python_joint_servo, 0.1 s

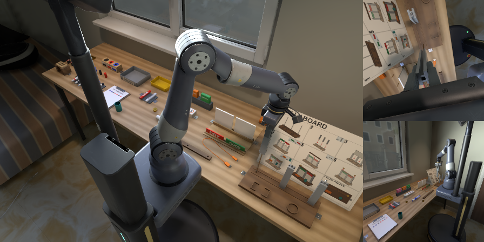R joints 42 22 91 0 67 -132, 360 -272 1074, 0 0 -100, -100 1 0, 19. Torso joints 554. Base. Camera -342 -417 1792, 54 45 -71, 61 -79 -4
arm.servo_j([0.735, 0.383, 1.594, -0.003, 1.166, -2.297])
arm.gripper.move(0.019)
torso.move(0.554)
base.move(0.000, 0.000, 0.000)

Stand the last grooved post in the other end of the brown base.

arm.servo_j([0.735, 0.449, 1.656, -0.003, 1.038, -2.296])
arm.gripper.move(0.000)
